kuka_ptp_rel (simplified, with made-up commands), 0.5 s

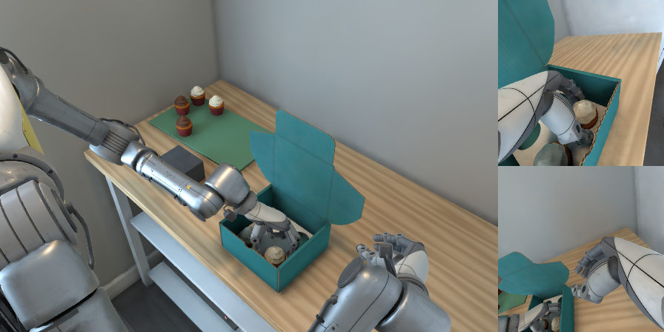R joints 6 46 16 112 84 -71 45, 574 -389 311, 4 85 -52, 98 -13 -14, 22, tips 15 32 134, 25 69 135, 6 70 135, -11 70 131. L joints 34 13 -67 92 17 -53 59, 528 -149 49, -16 -30 -94, -88 47 0, 64, tips 12 -11 134, 25 -90 135, 7 -91 135, -11 -44 71. Torso joints 899. Base. Camera 137 -692 966, 38 63 -67, 84 -54 -3

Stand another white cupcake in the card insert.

R: PTP_REL {A1 -0.05, A2 -0.06, A3 -0.02, A4 -0.05, A5 -0.02, A6 0.04, A7 -0.12}
L: PTP_REL {A1 1.24, A2 0.22, A3 0.73, A4 5.68, A5 -2.41, A6 -8.29, A7 4.12}
L: GRIP(64.5)
L: SET_thumb({thumb_x 0.2, thumb_y 1.1, thumb_z 0.0})
L: SET_index({index_x 0.0, index_y -1.0, index_z 0.0})
L: SET_middle({middle_x 0.0, middle_y -0.9, middle_z 0.0})
SET_torso({t1 1.0})
